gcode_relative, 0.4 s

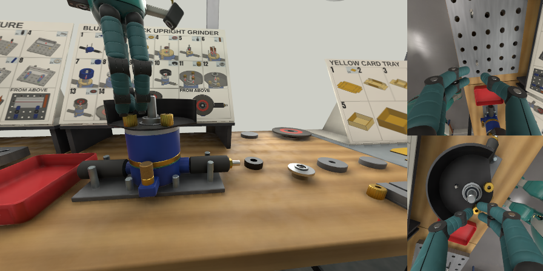R 408 69 137, -1 -1 -100, -89 -46 1, 7, tips 0 -12 145, 12 11 147, -12 12 148. L 372 452 195, 0 0 -100, 98 -17 0, 19, tips 0 19 145, 12 -18 146, -12 -18 147. Base. Head -6 16. Camera 190 -10 147, 96 -10 -27, -11 -99 0

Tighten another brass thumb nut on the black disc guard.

T1 G91 G1 X-1.0 Y1.8 Z-7.8 A0.4 B0.0 C21.2 S6.2
T1 M100 (middle) 0.0 -1.3 -1.4
T2 G91 G1 X0.0 Y0.0 Z0.0 A0.0 B0.0 C0.0 S19.3
